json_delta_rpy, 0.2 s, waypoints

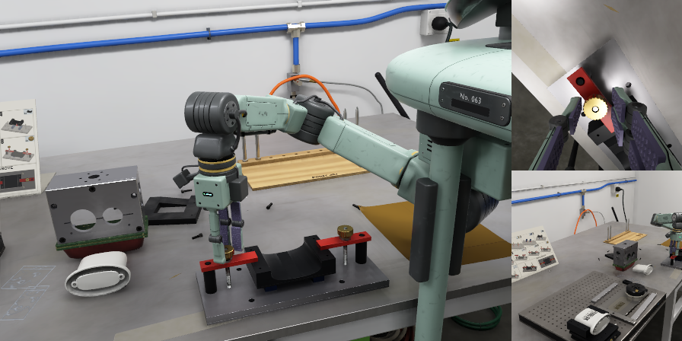R 265 455 103, 0 0 -100, 80 -60 0, 38. Base. Camera -461 563 516, 91 -22 -35, -25 -97 -6

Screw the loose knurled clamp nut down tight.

{"arm": {"position": {"x": -0.4, "y": 0.4, "z": 0.8}, "rotation": {"roll": 0.1, "pitch": -0.2, "yaw": 28.3}}, "base": {"forward": 0.0, "left": 0.2, "turn_left": 0.0}}
